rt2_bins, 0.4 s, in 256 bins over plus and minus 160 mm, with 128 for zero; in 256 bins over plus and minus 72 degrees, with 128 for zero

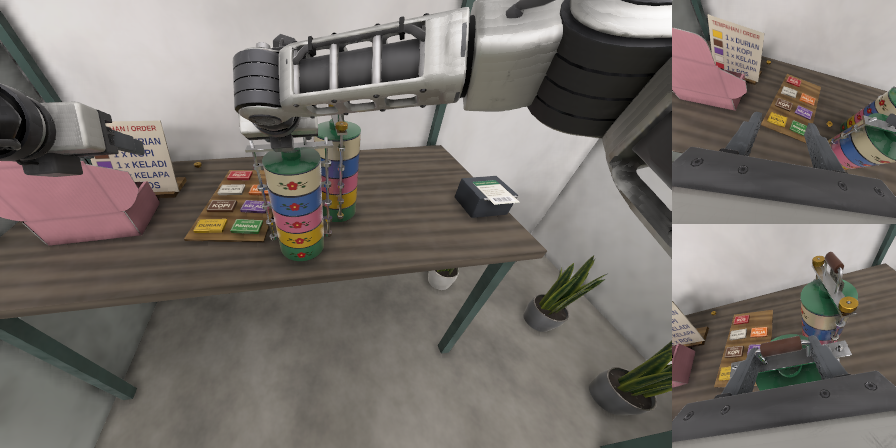R 594 90 306, 81 6 -58, 9 -100 2, 65. L 475 332 334, 81 14 -57, 17 -99 0, 60. Base. Head 0 42. Camera 123 0 502, 74 0 -67, 0 -100 0

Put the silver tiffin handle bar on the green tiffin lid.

0 127 128 126 129 128 128 128 128 128 128 128 128 128 116 128 128 128 128 128
